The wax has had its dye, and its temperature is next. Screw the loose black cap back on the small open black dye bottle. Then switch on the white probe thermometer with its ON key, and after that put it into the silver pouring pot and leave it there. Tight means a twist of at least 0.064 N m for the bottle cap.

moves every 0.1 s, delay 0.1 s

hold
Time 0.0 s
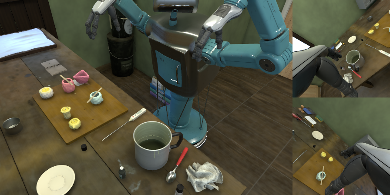C539 R462576447500600500424500435096t515488623i524605624m506606625e460558527 L550573402500600500576500565096t515512623i524395624m506394625e611583411

hold
Li501500500
Li502500500m501500500
Lm502500500
Li502500500
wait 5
Ri501500500
Ri502500500m501500500
Rm502500500
Rm502500500
hold
Ri501500500
hold
Ri501498501 Li500502501
R501504498499499498500t500505501i500491501m500494500 L494504496t500495501i500509501m500506500
R502511496496498495500t500511501i500486501m500488500 L486511489500502500500t500489501i500514501m500512500e494507494
R502519492494498492500t500512501i500488500m500488500 L476519481500503500500t500488501i500512500m500512500
R503524490492497490500t500513500i500490499m500488500 L469525475500503500500t500487500i500510499m500512500
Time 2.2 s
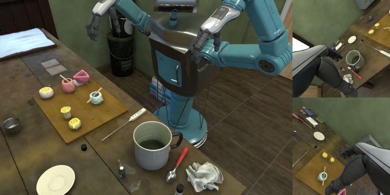C539 R462578447503600497425501434091t515493624i524596626m506601625e458560528 L547575400500600500577500564091t515507624i524404626m506399625e609584410

R505527489491496489500t500512500i500489500m500488500 L466527472500503500500t500488500i500511500m500512500
R505527489490496488500t500512500i500488500m500488500 L465527472500504500500t500488500i500512500m500512500
R505528489490496488500t500513500i500488500m500488500 L465528472500504500500t500487500i500512500m500512500
R504528489491496488500t500511500i500495500m500489500 L465528472499504501500t500489500i500505500m500510500
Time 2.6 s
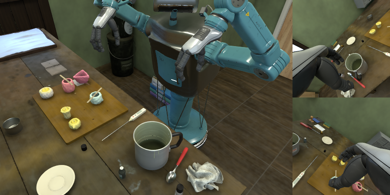C539 R465590441522596483429504429058t515510624i524581625m506584625e446571531 L531588387501600501581499559057t515490624i524420625m506416625e603588405

R504528488491496488500t500503500i500496500m500495500e481525506 L465528472499504501500t500497500i500504500m500505500e484503494
R505528488490496489500t500502500m500496500 L465527472500504501500t500498500m500504500e483501495
R505528489490496489500t500503500i500497500 L465527472500504501500t500497500i500503500
R505528489491496488500t501517497i499491499m500491498 L465528472499504500500t501483497i499509499m500509498
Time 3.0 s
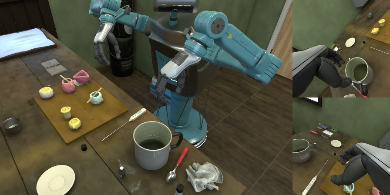C539 R468602435539588472435505424044t515517624i524575625m506576625e438582533 L516600375500600501584499554044t515483624i524425625m506424625e594589403

R504528488491496488500t500502500i500499500m500498500 L465528472499504500500t500498500i500501500m500501500
R505528488490496488500i500502500m500501500 L465527472499503501500i500498500
R505529488490496488500 L464527472500503501500
R505529488491496489500 L464527472500504500500
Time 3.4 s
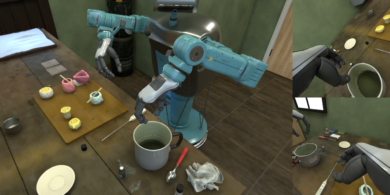C539 R470613431553577464439505421035t515523624i524572625m506572625e434593534 L503610364500600500586499550035t515477624i524428625m506427625e585591401

R504529488491496489500e495533502 L465529472499504500500
R505529488490496488500t500499500e497534501 L467530473499504501500t500501500
R505529488490496488500 L471535478499504501500
R505529488491496489500 L477541483
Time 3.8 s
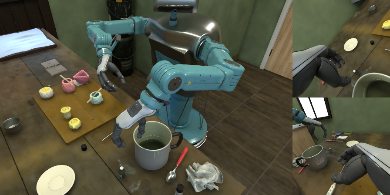C539 R473626424569559458446503416040t515519624i524575625m506574625e432613534 L486625351500600501590499544040t515481624i524425625m506426625e562597401

R505526489492496490500 L487541489e484516501
R504521491493497491500 L495536495e498514499
R503513494495499494500 L499523499e504510498
L500510501
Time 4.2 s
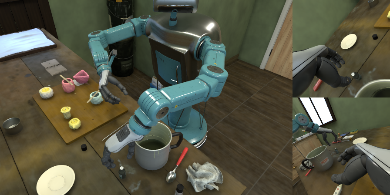C539 R475635420578545456450501413041t515519624i524575625m506574625e434623533 L481640347500600500590500543040t515481624i524425625m506426625e558602402

hold
R500500500
hold
L500507499
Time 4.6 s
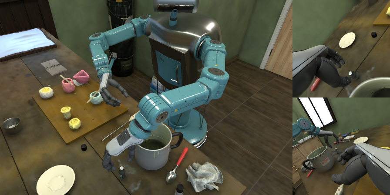C539 R476636420579542455450500413041t515519624i524575625m506574625e434625533 L481643348500600500590500543040t515481624i524425625m506426625e559603401

L500517500
L500525500501500500500
L500527500
L500524500
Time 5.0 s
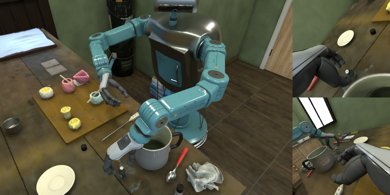C539 R476636420579542455450500413041t515519624i524575625m506574625e434625533 L481650348500600501590500543040t515481624i524425625m506426625e559608401

L500519500
L500512500
L500505500
L500501500
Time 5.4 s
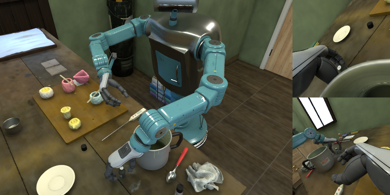C539 R476636420579542455450500413041t515519624i524575625m506574625e434625533 L481657348500600501590500543040t515481624i524425625m506426625e560610401

Lt500499500m500501500
Lt500495500i500505500m500505500
hold
Lt500495500m500505500
Lt500496500i500505500m500505500
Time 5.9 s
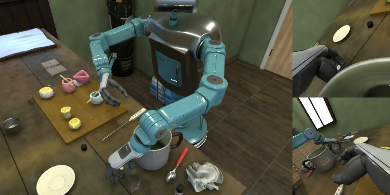C539 R476636420579542455450500413041t515519624i524575625m506574625e434625533 L481658348500600501590500543034t515478624i524429625m506430625e560610401

Lt500496500i500505500m500505500
Lt500496500m501505500
Lt500496500i500505500m501505500
Lt500496500i500505500m500505500
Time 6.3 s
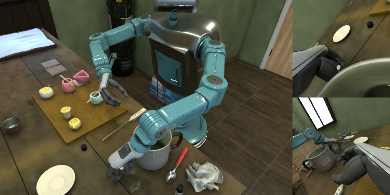C539 R476636420579542455450500413041t515519624i524575625m506574625e434625533 L481658348500600501590500543022t515473624i524435625m506436625e560610401

Lt500496500i500505500m500505500
Lt499500500i500500499m500505500
Lt500498499i500501499m500501499
Lt500493498i499503499m500502498
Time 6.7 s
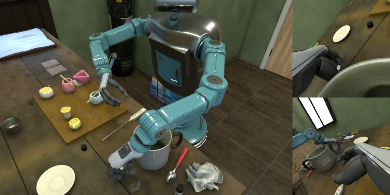C539 R476636420579542455450500413041t515519624i524575625m506574625e434625533 L481657348500600501590500543018t515472625i524437625m507440626e560610401

Lt501488497i499505499m499503498
Lt501490498
hold
Lt501492498
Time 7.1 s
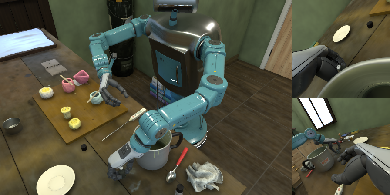C539 R476636420579542455450500413041t515519624i524575625m506574625e434625533 L481658348500600501590500543016t515470624i524438625m506440625e560610401

hold
hold
L500492500t501491498i499505499
L501482502
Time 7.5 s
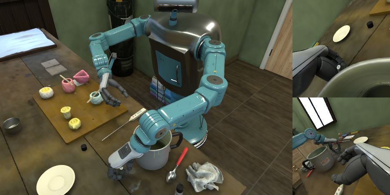C539 R476636420579542455450500413041t515519624i524575625m506574625e434625533 L481657348500600501590500543016t515470624i524438625m506440625e560610401

L501467508500502500500i499506498m500504498
L502457514500504500500e511478499
L502453520500505500500t501490497
L501456526500505500500
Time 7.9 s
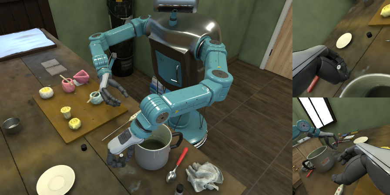C539 R476636420579542455450500413041t515519624i524575625m506574625e434625533 L482640353500600500592500539016t515470624i523438625m506440625e564602400

L499464534500507500500t501489497
L498473542500510500500i499507499m500505499
L499483548500512500500t501489497
L503492550501513500500i499507498e520497499
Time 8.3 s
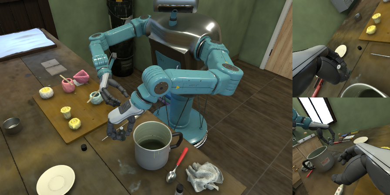C539 R476636420579542455450500413041t515519624i524575625m506574625e434625533 L482628370500600499597500526016t515470624i524438626m506440625e570598400

L512498549501513500500e526498499
L522503546501513500500
L529510541501513499500
L532517536501512499500
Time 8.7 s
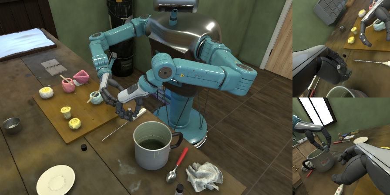C539 R476636420579542455450500413041t515519624i524575625m506574625e434625533 L490629390500600499600500507015t515470624i524438625m506441626e583599399

L528528531501510500500
L522538526501507500500
L516546520501506499500
L511547516501505500500e516512503
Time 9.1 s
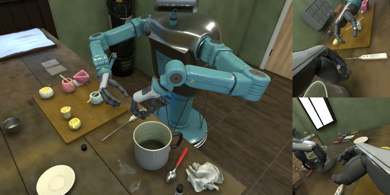C539 R476636420579542455450500413041t515519624i524575625m506574625e434625533 L500644402500600500600500495015t515470624i524438625m506441626e595606400

L507538511501503500500
L504526507
L501517503500501500500
L500510500
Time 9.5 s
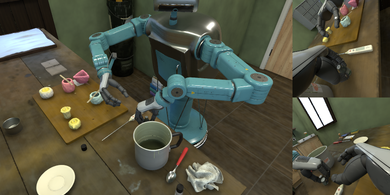C539 R476636420579542455450500413041t515519624i524575625m506574625e434624533 L502656405500600501600500493015t515470624i524438625m506441626e598608401

L500504499
L500502500t501492498i499505498m500503498
Lt500497499i500502499m500501499
Lt500501500i500499500m500499500
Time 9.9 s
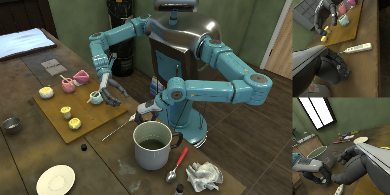C539 R476636420579542455450500413041t515519624i524575625m506574625e434624533 L502658405500600500600500492016t515470624i524438625m506440625e598609401

Lt500501500i500498500m500499500
Lt500502500i500498500m500498500
Lt500502500i500497500m500497500
Lt500505500i500495500m500492500
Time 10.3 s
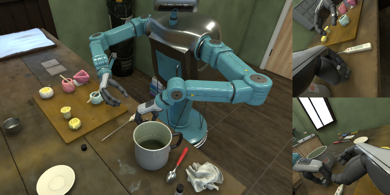C539 R476636420579542455450500413041t515519624i524575625m506574625e434624533 L502658405500600500600500492021t515473624i524436625m506438625e598609401

Lt500510500i500490500m500487500
Lt500508500
hold
hold
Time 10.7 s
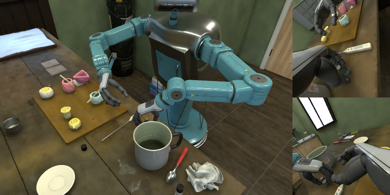C539 R476636420579542455450500413041t515519624i524575625m506574625e434624533 L502658405500600500600500492040t515481624i524426625m506426625e598609401

R502500499 L500486500t501498500i500501500m500501500
R505500497 L501472500
R508499496500499500500 L505460501
R509499495 L510454501500498500500
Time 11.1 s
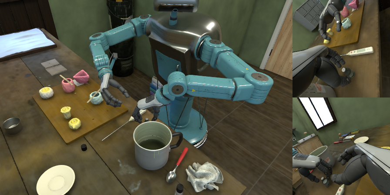C539 R478636419579542456451500413041t515519624i524575625m506574625e435624532 L503647405500600500600500492038t515479624i524427625m506427625e598606401

R510500495 L519453503500496500500
R510500495 L526455504500495500500
R510501495 L529456504500494500500
R509502495 L524457502500493499500
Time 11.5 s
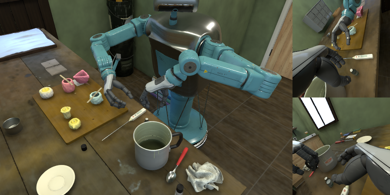C539 R482636416579542456451500413041t515519624i524575625m506574625e437624529 L513627406499600500600501499037t515479624i524427625m506427625e605602403

R509505495 L503463495501491499500e493485499
R507506496 L479472486501489500500e475483493
R506508496 L462486481500489500500e463485491
R506509496e502503495 L454498479500490499500e458489492
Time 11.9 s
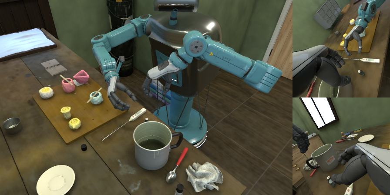C539 R485639414579542456451500413041t515519624i524575625m506574625e438627526 L507615402500600501599500514037t515479624i524427625m506427625e597596402

R506508497 L452505479499492500500e456492494
R505508498 L452508481499493501500e458493497
R504511498 L451512481500493501500
R504510497 L451513480499494500500
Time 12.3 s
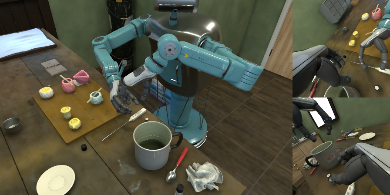C539 R488643413579542456451500413041t515519624i524575625m506574625e440627525 L486618393500600501597500525037t515479624i524427625m506427625e578593400

R503511498500500501500 L451514481499494500500
R502511498 L451513481499494501500
R503511499 L451512481499494501500
R503510499 L452513481499494501500
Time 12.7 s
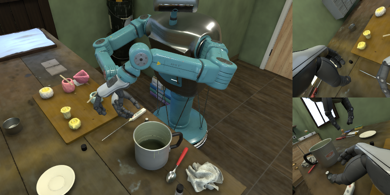C539 R489647412579543456451500413041t515519624i524575625m506574625e441630524 L465623385501600501594499534037t515479624i524427625m506427625e557593403

R503509498 L453515481499494501500
R503510498 L456517482499494501500
R503510498 L463525485499495501500
R503510499 L470535488499497500500
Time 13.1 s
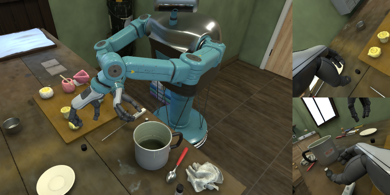C539 R490651412579543456451500413041t515519624i524575625m506574625e443633524 L447630378500600501591499542037t515479624i524427625m506427625e534596414

R503509499 L481538492
R502507499 L492536497
R502504499 L499524498
L500511499
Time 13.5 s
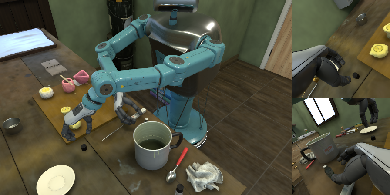C539 R491654411579543456451500413041t515519624i524575625m506574625e444635523 L443643376500600501590499543037t515479624i524427625m506427625e527602420

R499500500
hold
hold
R508504495 L499512500
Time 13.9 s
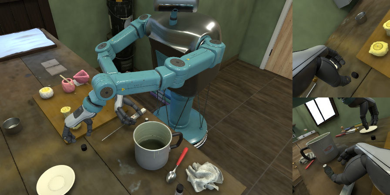C539 R491655411579543456451500413041t515519624i524575625m506574625e444635523 L442645376500600500590500543037t515479624i524427625m506427625e528604419

R516508491500501499500 L499524501500499500500e505510494
R519510490 L500530500e506512493
R516508491 L500528500
R512505493 L499522501
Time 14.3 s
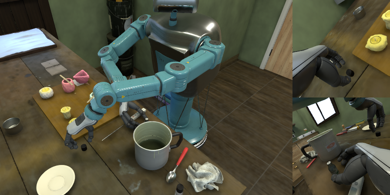C539 R497658408579542455450500413041t515519624i524575625m506574625e448639520 L442654376500600500590500544037t515479624i524427625m506427625e529607417

R509505495 L500516500
R505504497 L500509500
L500503500
hold
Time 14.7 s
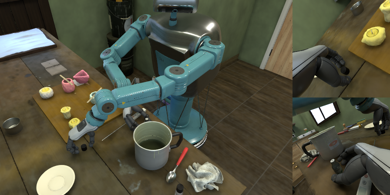C539 R500660406579542455450500413041t515519624i524575625m506574625e451641517 L442660376500600500590500544037t515479624i524427625m506427625e529611417

Rt500503500i500498500m500498500 Lt500498500i500502500m500503500
Rt500505500i500495500m500495500 Lt500495500i500504500m500505500
Rt500505500 Li500504500m500505500
Rt500505500i500496500m500495500 Lt500496500i500504500m500505500
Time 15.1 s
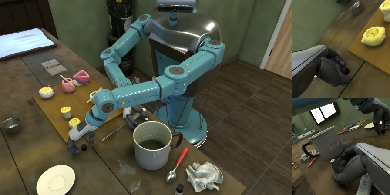C539 R500660406579542455450500413033t515523624i524571625m506571625e451641517 L442660377500600500590500544030t516475624i524430625m506431625e529611417

Rt500504500i500496500m500495500 Lt500496500i500504500m500505500
Rt500504500i500496500m500495500 Lt500496500i500504500m500505500
Rt500504500i500496500m500495500 Lt499496500i500504500m500505500
Rt500504500i500495500m500495500 Lt499496500i500504500m500505500
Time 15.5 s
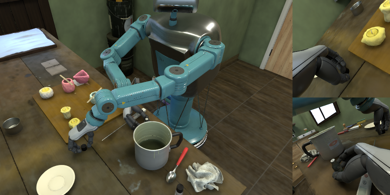C539 R500660406579542455450500413024t515527624i524566625m506565625e451641517 L442660377500600500590500543020t516471624i524435625m506437625e529611417

Rt500505500i500495500m500495500 Lt500496500i500504500m500505500
Rt500499500i500495500m501500500 Lt500496500i500504500m500505500
Rt500502500i500499500m500499500 Lt500501500i500505500m500501500
Rt501513496i499495498m500494497 Lt500494498i500502499m500503498
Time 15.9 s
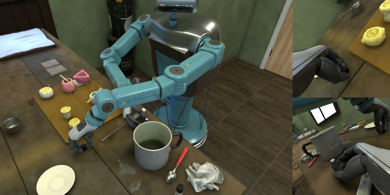C539 R500660406579542455450500413021t515527625i524563626m506563626e451641517 L442660377500600500590500543015t515469625i524438625m506441626e529611417

Rt502526491i498491496m499488495 Lt502482494i499506498m500508496
Rt503532487i498486495m499485493 Lt503471489i498510496m499512494
Rt503530488i498486495 Lt502478492i498509497m500509496
Ri498485495 Lt502480493i498510497m500510496
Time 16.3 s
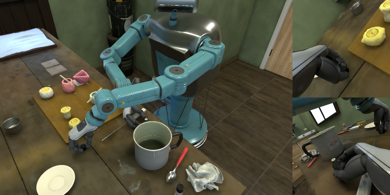C539 R500660406579542455450500413017t516531624i524563625m506562625e451641517 L442660377500600500590500543011t515466624i524439625m506442625e529611417

Li498511496
hold
hold
L501487500500499500500t501484495i498509497m499508496
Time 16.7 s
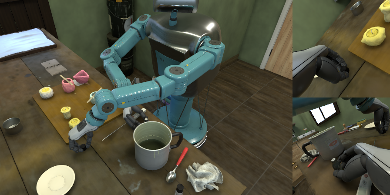C539 R500660406579542455450500413016t516531624i524562625m506562625e451641517 L442660377500600500590500544011t516466624i525439625m507441625e529611417

L503475501500496500500t501487496i498507498m499507497
L507467503500486500500t501489497m499506497
L511467505500477500500t501490497i498506498m500505498
L513466506500472500500
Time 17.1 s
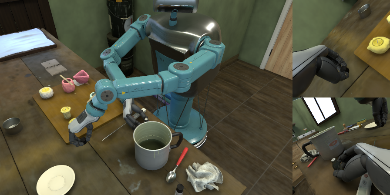C539 R500660406579542455450500413016t516531624i524562625m506562625e451641517 L445648378500600500580500560012t516467624i524439625m506442625e534603413

L515467508501471500500t500489497i499506498e508472499
L519471509501471500500t500488496
L522476510500471500500
L521483511500471500500
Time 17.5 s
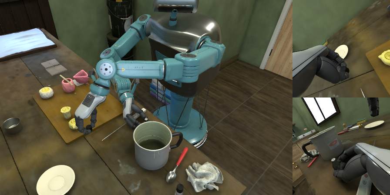C539 R501660406579542455450500413016t516531624i524562625m506562625e451641517 L453635381499600500548500588012t515467624i524439625m506441625e538593413

L519489510500471500500
L519493510501471499500t500489497
L521495511501471499500e495490507
L522497512501471500500
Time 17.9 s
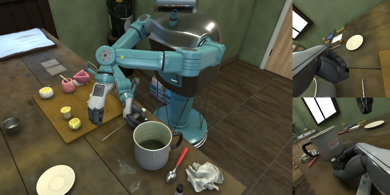C539 R500660406579542455450500413016t516531624i524562625m506562625e451641517 L460632385500600500512500599012t515467624i524439625m506441625e537590414

L524498512500471500500
L524500512500472499500
L524501513501472499500e499491505
L525501513501471500500e501483507
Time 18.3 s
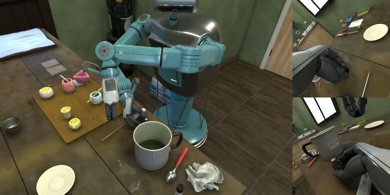C539 R500660406579542455450500413016t516531624i524562625m506562625e451641517 L472631391499600500465500594012t515467624i524439625m506441625e537586416

L526500513501471500500e501480508
Re501500500 L525500513501471499500e500481510
L525500513501471499500e500484509
L524501512500472499500e501487507
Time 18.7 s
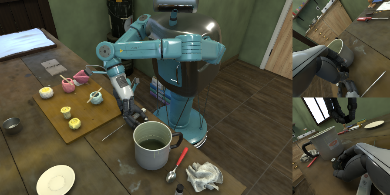C539 R501660406579542455450500413016t516531624i524562625m506562625e451641517 L482631396499600500432500574012t515467624i524439625m506441625e537579419

L522502510500472500500e501491504
Re498497499 L520502510501471500500e501496502
L519504509501472500500e500496501
L521510510500473499500e507498497
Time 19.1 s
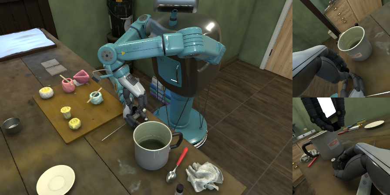C539 R500660406579542455450500413016t516531624i524562625m506562625e451641517 L492632401499600500406499534012t515467624i524439625m506441625e539575420

L523516512500475499500e510500493
L519518510501478499500e506493501
L512516506501482500500e498484513
Rt502529488 L506508503500490500500e494487513
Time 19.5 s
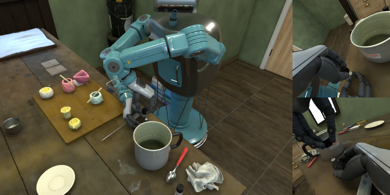C539 R500660406579542455450500413016t516531624i524562625m506562625e451640517 L500639405500600500400500502012t515467624i524439625m506441625e540571421

Le499495505
L500501500
L499501500500500500500
hold
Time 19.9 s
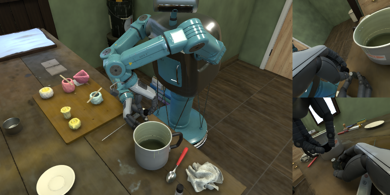C539 R500660406579542455450500413016t515531624i524562625m506562625e451640517 L501640405500600500400500499012t515467624i524439625m506441625e540570423

L500500500
L500501500
L500507500e498500502
L501514501e497501502
L501516501e496503501
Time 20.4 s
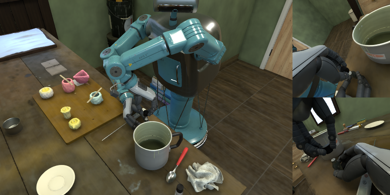C539 R500660406579542455450500413016t515531624i524562625m506562625e451640517 L501643405500600500400500499012t515467624i524439625m506441625e539570423

L500514501e496504500
L499511500
L499508499
L500506499
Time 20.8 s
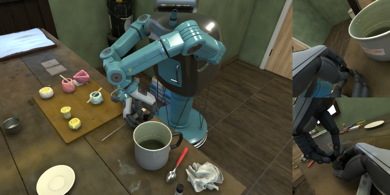C539 R500660406579542455450500413016t515531624i524562625m506562625e451640517 L501648405500600500400500499012t515467624i524439625m506441625e538572423

L500506499501500500500
hold
hold
hold
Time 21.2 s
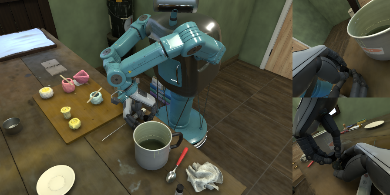C539 R501660406579542455450500413016t515531624i524562625m506562625e451640517 L501649405500600501400500499012t515467624i524439625m506442625e537573422

L500504501500514501500e506499496
L501504501499529501500e511495495
L501504501500535500500e514497492
L500504500500536500500e515498491
